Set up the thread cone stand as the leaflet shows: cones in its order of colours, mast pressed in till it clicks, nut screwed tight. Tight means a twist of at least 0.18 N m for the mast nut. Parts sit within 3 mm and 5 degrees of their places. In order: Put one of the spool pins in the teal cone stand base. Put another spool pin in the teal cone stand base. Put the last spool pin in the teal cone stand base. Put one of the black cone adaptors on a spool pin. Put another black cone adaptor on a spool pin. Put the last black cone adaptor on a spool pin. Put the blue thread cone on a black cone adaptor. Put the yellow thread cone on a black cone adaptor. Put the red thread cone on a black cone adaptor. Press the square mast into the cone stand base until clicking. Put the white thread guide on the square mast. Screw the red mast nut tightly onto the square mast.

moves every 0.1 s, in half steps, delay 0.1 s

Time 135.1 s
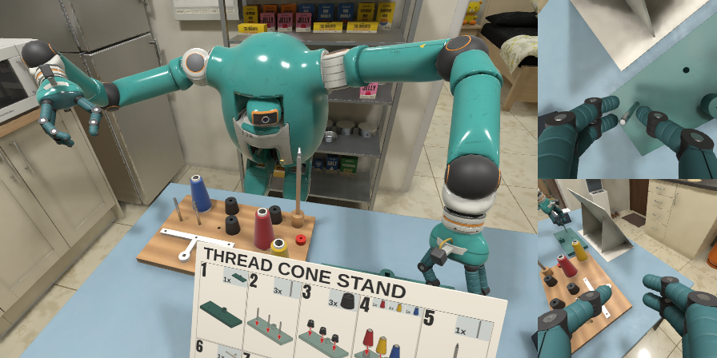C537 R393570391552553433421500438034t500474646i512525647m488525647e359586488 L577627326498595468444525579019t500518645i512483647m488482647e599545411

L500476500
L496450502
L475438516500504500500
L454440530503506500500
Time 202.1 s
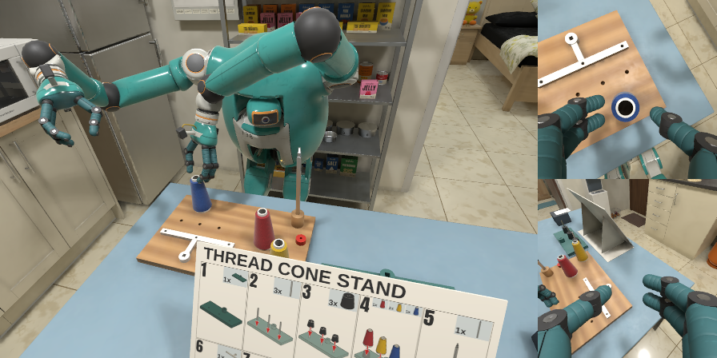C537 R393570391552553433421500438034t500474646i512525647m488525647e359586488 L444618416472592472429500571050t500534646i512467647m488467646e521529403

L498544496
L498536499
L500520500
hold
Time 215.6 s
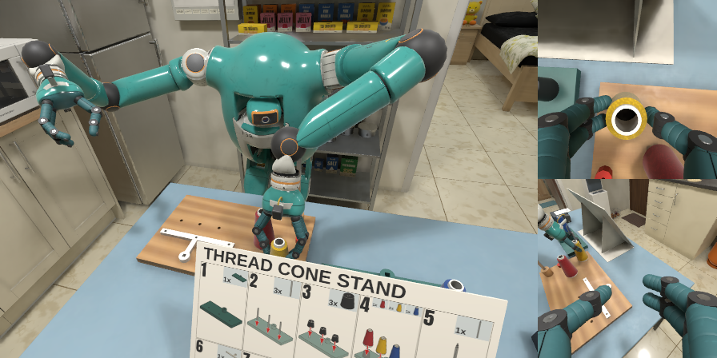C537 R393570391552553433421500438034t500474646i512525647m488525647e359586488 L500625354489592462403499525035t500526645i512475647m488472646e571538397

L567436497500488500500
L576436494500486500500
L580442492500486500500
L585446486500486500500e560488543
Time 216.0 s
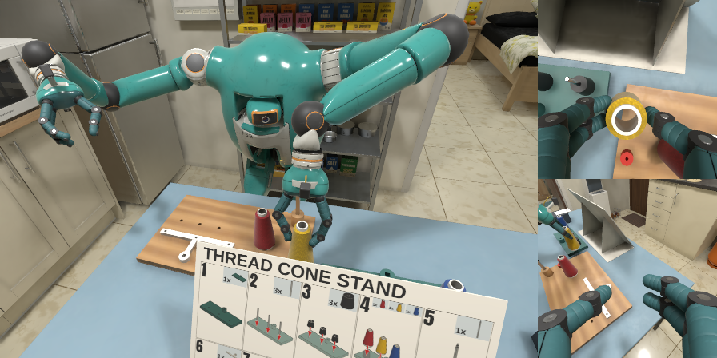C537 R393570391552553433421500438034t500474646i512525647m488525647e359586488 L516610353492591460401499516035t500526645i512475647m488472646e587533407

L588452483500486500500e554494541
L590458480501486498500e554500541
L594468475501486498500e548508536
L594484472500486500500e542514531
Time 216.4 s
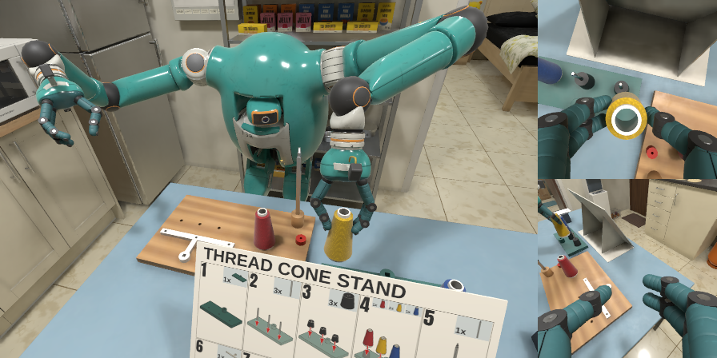C537 R393570391552553433421500438034t500474646i512525647m488525647e359586488 L533601350496592460400499507035t500526645i512475647m488472646e596532414

L588496470500488500500e534516525
L568508475500490500500e522514515
L546516480500492500500e512510507
L524512489e503502502
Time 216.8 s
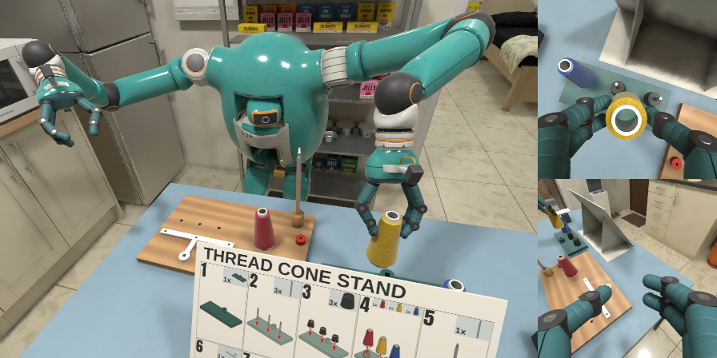C537 R393570391552553433421500438034t500474646i512525647m488525647e359586488 L551600344499592460400498498035t500526645i512475647m488472646e604536419

hold
hold
hold
hold
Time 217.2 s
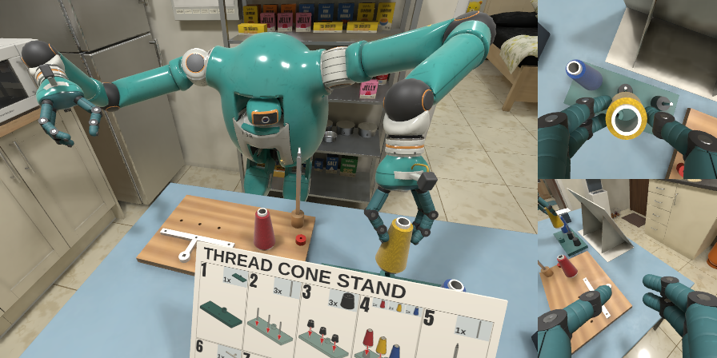C537 R393570391552553433421500438034t500474646i512525647m488525647e359586488 L554601342500592460400498497035t500526645i512475647m488472646e604536420

hold
L499504479501500498500
L501510457504500498500
L500524452
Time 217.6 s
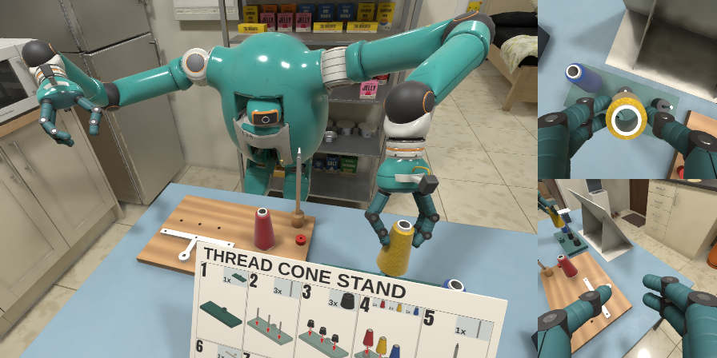C537 R393570391552553433421500438034t500474646i512525647m488525647e359586488 L554602339500592461400499497035t500526645i512475647m488472646e603536419

L501538460501500498500
L502552478501500498500
L502562494
L500566500
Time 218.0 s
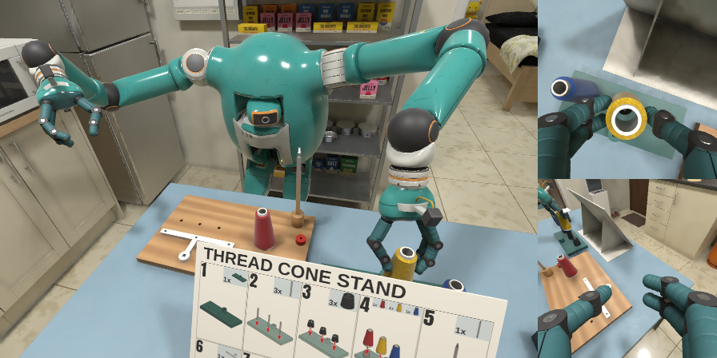C537 R393570391552553433421500439034t500474646i512525647m488525647e359586488 L554611332501593463400500497035t500526645i512475647m488472646e597538412

L500564500
L500552500
L499536502
L499518502
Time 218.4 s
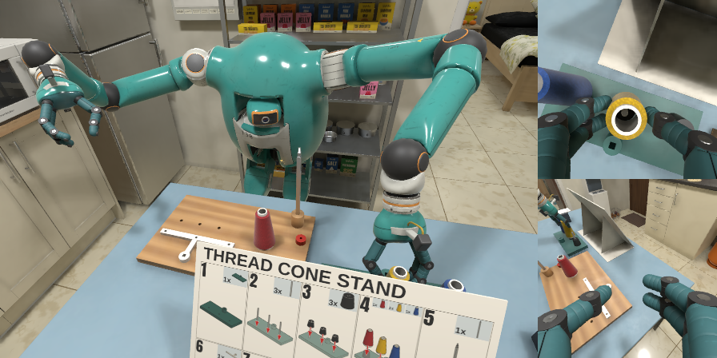C537 R393570391552553433421500439034t500474646i512525647m488525647e359586488 L554624332501593463400500497035t500526645i512475647m488472646e596542409

L502506501
hold
hold
L500502500
L503504500
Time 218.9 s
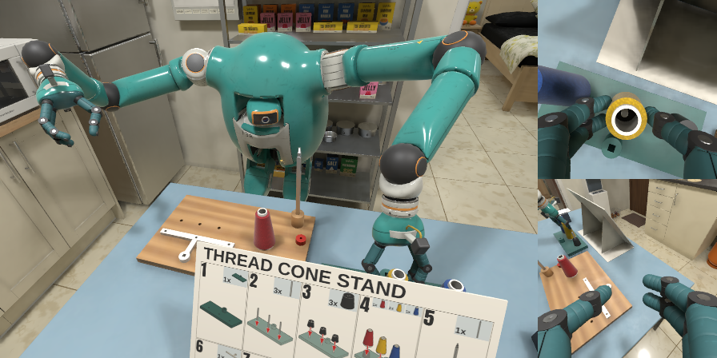C537 R393570391552553433421500438034t500474646i512525647m488525647e359586488 L554626332501593463400500497035t500526645i512475647m488472646e596543409

L503504500
Lt500493499i500506499m500506499
Lt500498500i500502500m500502500
Lt500501500i500499500m500499500
Lt500502500i500498500m500498500
Lt500503500i500496500m500496500
Lt500504500i500495500m500495500
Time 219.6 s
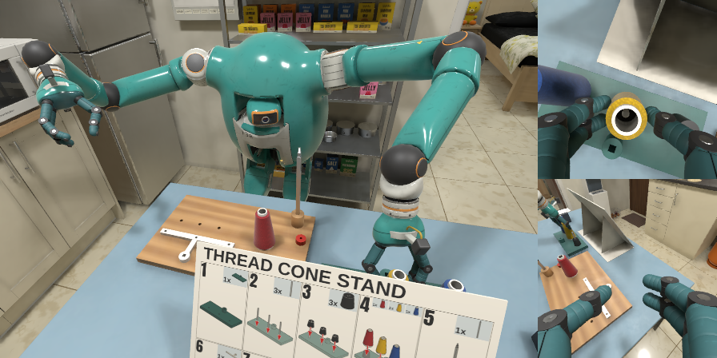C537 R393570391552553433421500438034t500474646i512525647m488525647e359586488 L555626332501593463400500497039t500528646i512474647m488471647e596543409

Lt500506500i500494500
Lm500498500
hold
hold
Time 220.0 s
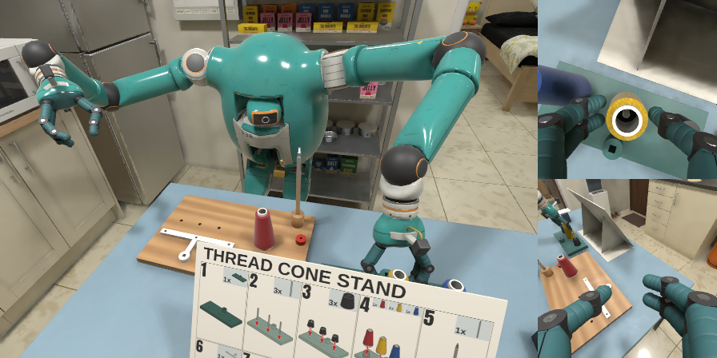C537 R393570391552553433421500438034t500474646i512525647m488525647e359586488 L555626332501593463400500497048t500533646i512468647m488467647e596543409

hold
hold
L500478500e502488507
L500452500e503480510
L498436503e506476515
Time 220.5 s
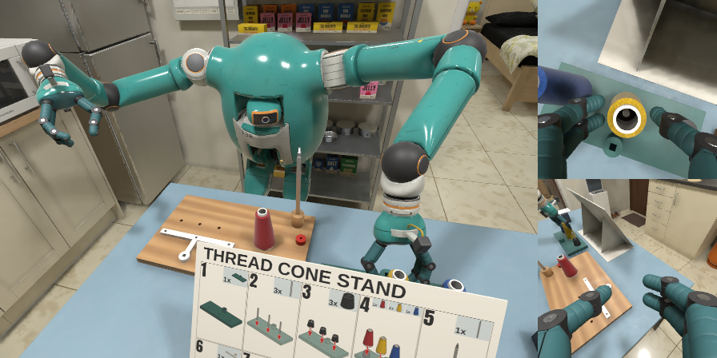C537 R393569391552553433421500438034t500474646i512525647m488525647e359586488 L555621332501593462400500497050t500534646i512467647m488467647e596541410

L490434510500502500500
L463438527500504500500
L438450545500504500500
L421466552500506500500
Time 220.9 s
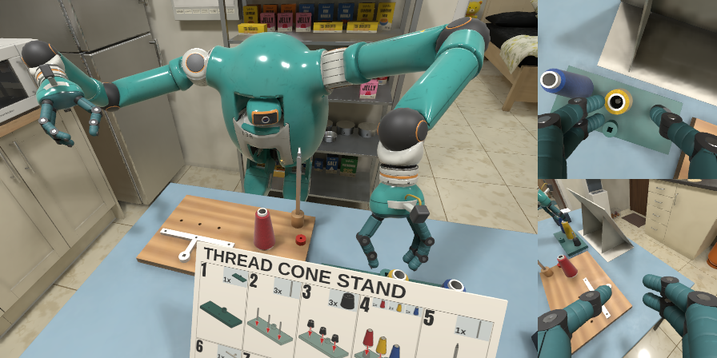C537 R393570391552553433421500438034t500474646i512525647m488525647e359586488 L548608338500593462400500499050t500534646i512467647m488467647e597536413

L412476553500506500500
L408484552500506500500e466476485
L407488549500506500500e457476481
L407492549502506501500e452478480
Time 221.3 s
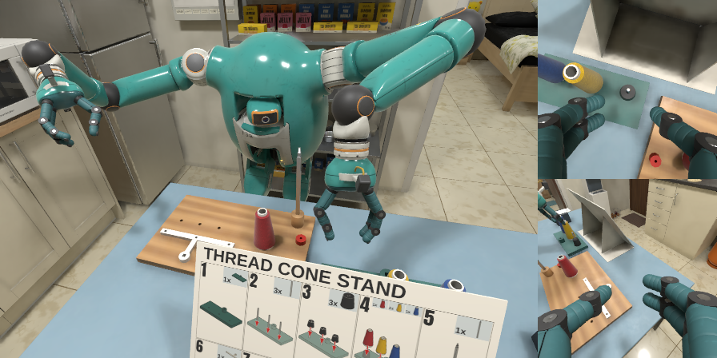C537 R393569391552553433421500438034t500474646i512525647m488525647e359586488 L528604349499592462400500503050t500534646i512467647m488467647e590532410

L408496552502508501500e448480479
L408496552499508502500
L409500553499506502500
L413508558500506500500
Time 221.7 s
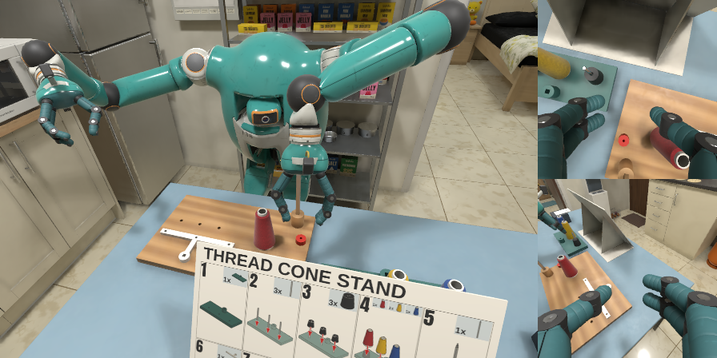C537 R393570391552553433421500438034t500474646i512525647m488525647e359586488 L510603359496592461400499508050t500534646i512467647m488467647e582528406

L415512562500506500500e431482484
L427518570502506501500
L444528573502506501500
L469530562499506502500
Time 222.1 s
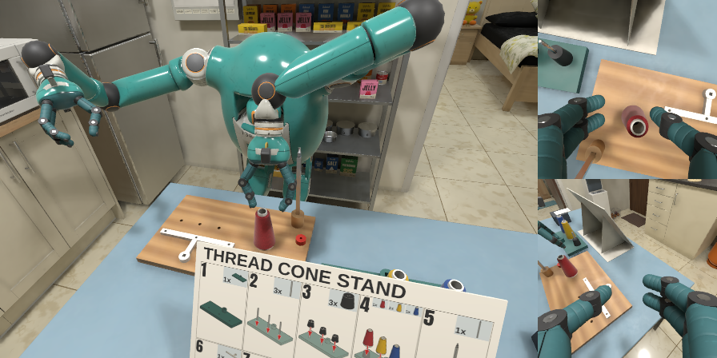C537 R393570391552553433421500438034t500474646i512525647m488525647e359586488 L492608376495592462401500513050t500534646i512467647m488467647e564525402

L488526547
L499514524502502501500
L499506507
hold
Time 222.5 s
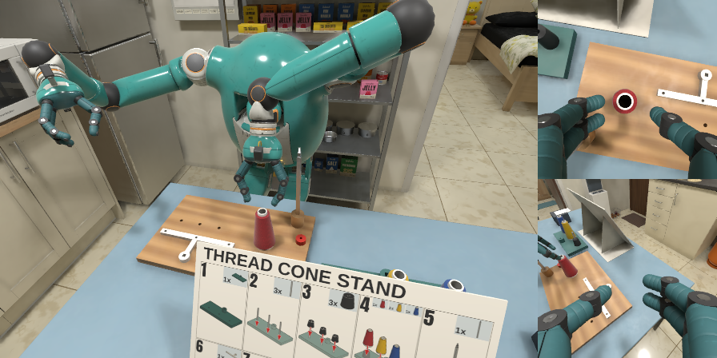C537 R393570391552553433421500438034t500474646i512525647m488525647e359586488 L491611382493592462401499515050t500534646i512467647m488467647e562526401

hold
L499516494
L500532487
L501544486e486518489
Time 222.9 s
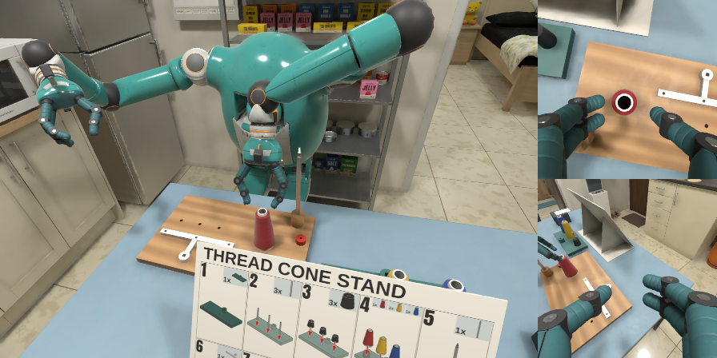C537 R393570391552553433421500439034t500474646i512525647m488525647e359586488 L490615381494592462401499515050t500534646i512467647m488467647e561528400

L500544487498500499500
L499538492
L500534497
L501530498
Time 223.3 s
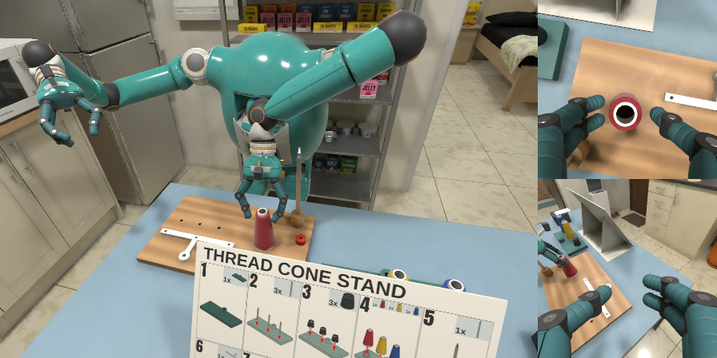C537 R393570391552553433421500439034t500474646i512525647m488525647e359586488 L490623379494592462401500515050t500534646i512467647m488467647e558532397

L500526500
hold
L500504500
hold
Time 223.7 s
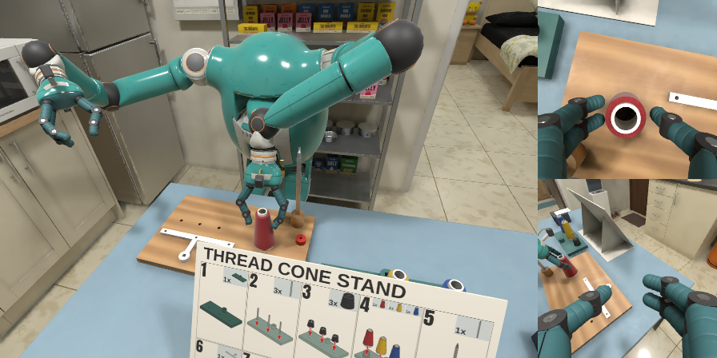C537 R393570391552553433421500438034t500474646i512525647m488525647e359586488 L490627379494592461401500515050t500534646i512467647m488467647e558534396

Lt500495500i500505500m500505500
hold
Lt500495500i500505500m500505500
Lt500495500i500506500m500505500
Lt500495500i500506500m500505500
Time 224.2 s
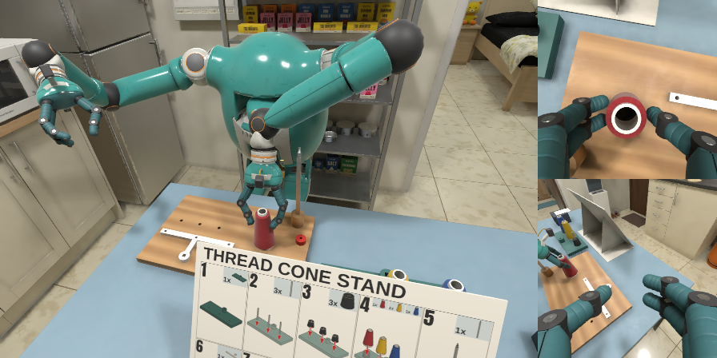C537 R393570391552553433421500438034t500474646i512525647m488525647e359586488 L490627379494592461401500515040t500529646i512472647m488471647e558534396

Lt500495500i500506500m500501500
Lt500498499i500501499m500501499
Lt500495499i500503499m500504499
Lt500492498i500506498m500507499
Lt500492498m500507499
Li500507498
Lt500492497i500507498m500507498
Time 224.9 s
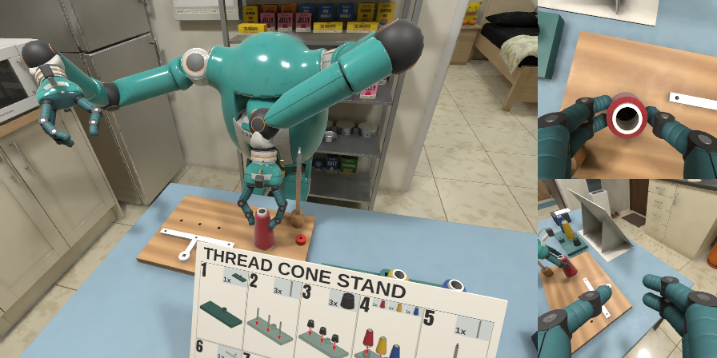C537 R393570391552553433421500438034t500474646i512525647m488525647e359586488 L491627379494592462401500515035t500526646i512475647m488473647e558534396

hold
hold
L502480491t500491498
L508456481
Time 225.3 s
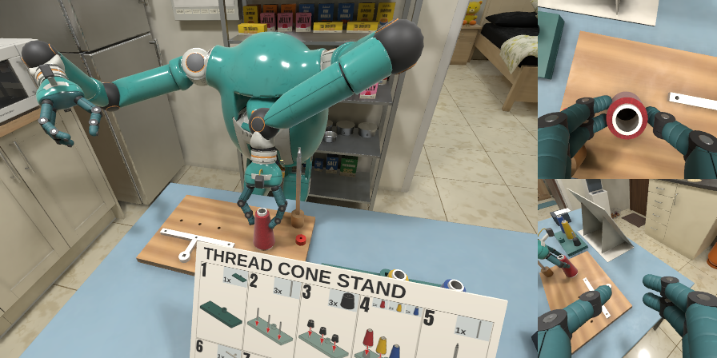C537 R393570391552553433421500438034t500474646i512525647m488525647e359586488 L491627379494592462401500515035t500526645i512475646m488474646e558534396

L521438463m500507499
L536434452
L551436449e557476528
L562442447500498500500
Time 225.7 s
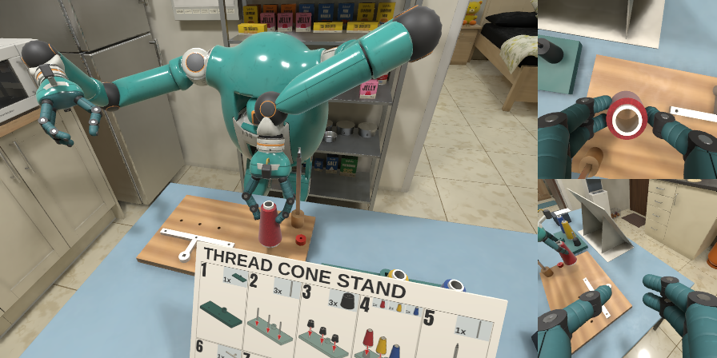C537 R393570391552553433421500438034t500474646i512525647m488525647e359586488 L496613370494592462401500515034t500526645i512475646m488474647e566530400

L570448451
L576452453
L580460454
L582466455
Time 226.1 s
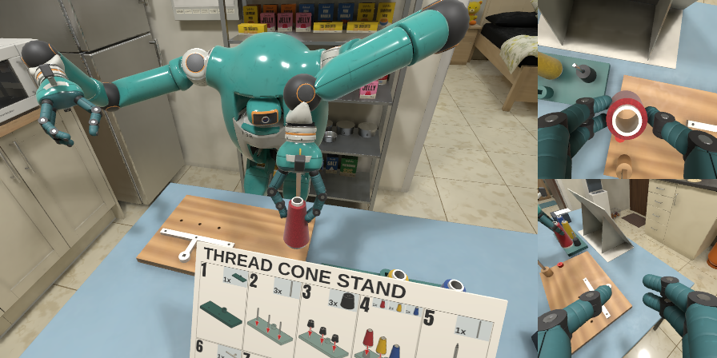C537 R393570391552553433421500438034t500474646i512525647m488525647e359586488 L512602360494592462401499514034t500526645i512475646m488474647e581528406

L583480456e553508529
L581494459498498499500
L565506467
L546516478
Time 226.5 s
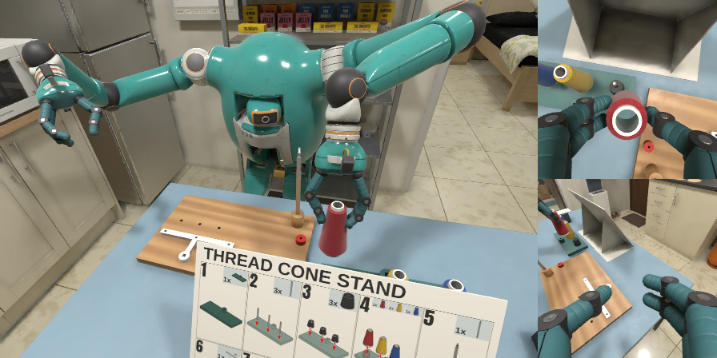C537 R393570391552553433421500438034t500474646i512525647m488525647e359586488 L529599350494592461401499513034t500526645i512475646m488474647e593530413

L524512489
hold
hold
hold
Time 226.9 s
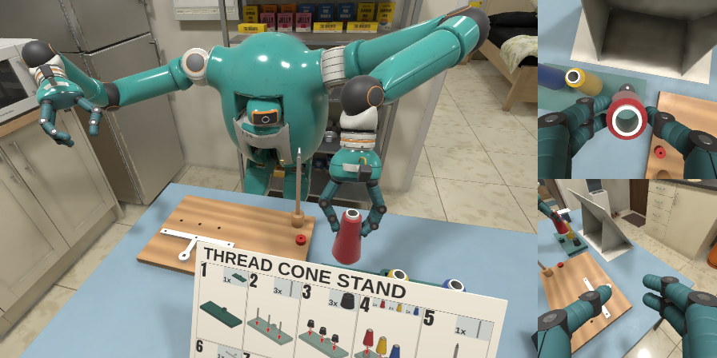C537 R393570391552553433421500438034t500474646i512525647m488525647e359586488 L534601348494592461401500513034t500526645i512475646m488474647e596532414

hold
hold
L495504478503500500500
L491510457506500499500
L490526451508500499500
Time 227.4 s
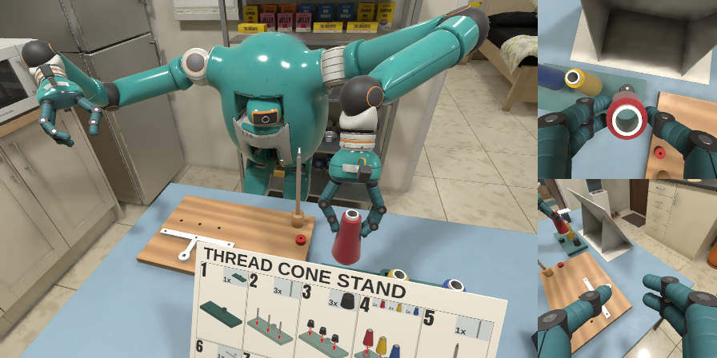C537 R393570391552553433421500438034t500474646i512525647m488525647e359586488 L533601347494592462401500513034t500526645i512475646m488474647e595532413

L492540458506500499500
L496554476503500500500
L501562493e488516486
L503566500e490516487
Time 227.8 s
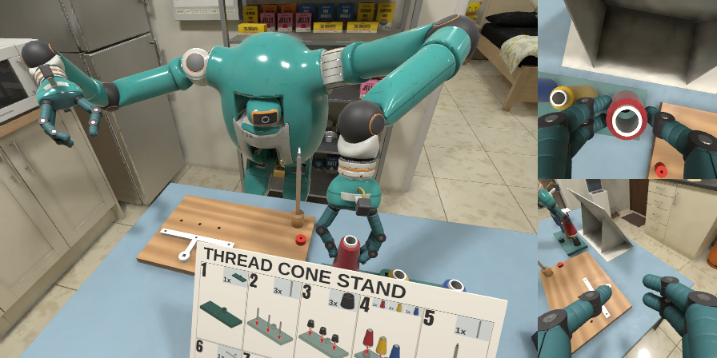C537 R393570391552553433421500439034t500474646i512525647m488525647e359586488 L531612338495594466401499513034t500526645i512475646m488474647e588536406

L502564501e492516488
L499552502
L499536502m500508498
L502520501
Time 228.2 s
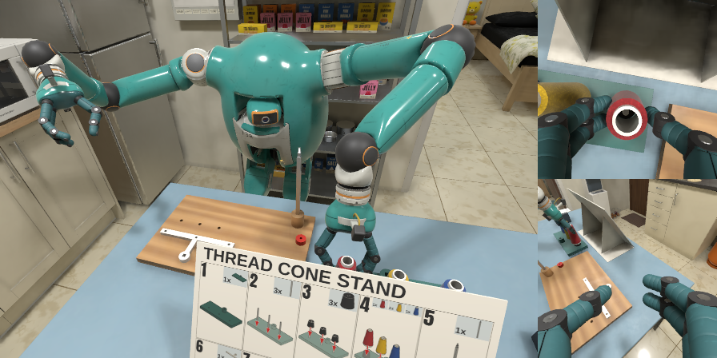C537 R393570391552553433421500439034t500474646i512525647m488525647e359586488 L532623338495594466401499513034t500526645i512475646m488474647e586539404

hold
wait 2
L500500500
L501502498
hold
